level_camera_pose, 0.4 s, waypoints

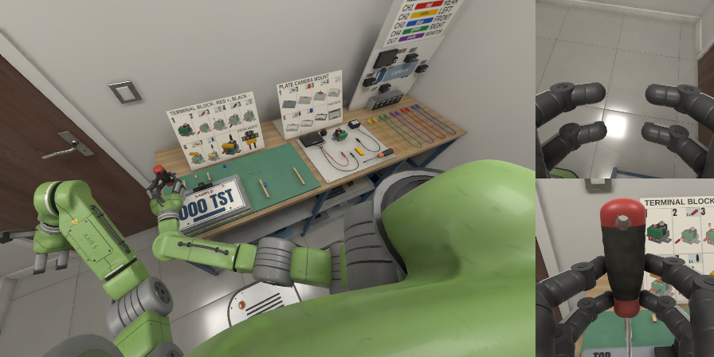R -370 542 366, -37 6 93, 93 0 37, 25, tips 18 -20 146, 18 21 147, -18 19 146, -18 -16 146. L -615 544 103, -60 71 -37, -52 0 85, 30, tips 18 23 130, 18 -23 131, -18 -23 130, -18 23 130. Base. Camera 759, 0 82 57, 100 0 0
R408636341463506593593500537025t500500500i500500500m500500500r500500500 L346636276440571463448500585030t500500500i500500500m500500500r500500500 B500500500

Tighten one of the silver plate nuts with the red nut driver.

R408635341456506590590501544010t500526488i500459477m500462478r500533482 L347636276440571463448500585030i500500499
